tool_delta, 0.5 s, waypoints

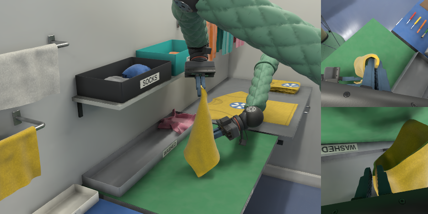R 177 575 1206, -92 34 -21, 23 0 -97, 12. L 145 373 1162, 1 77 -64, -100 0 -2, 3. Base. Camera 684, 0 34 94, 100 1 0

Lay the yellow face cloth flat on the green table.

R500500500500500500491 L500500500500500500501
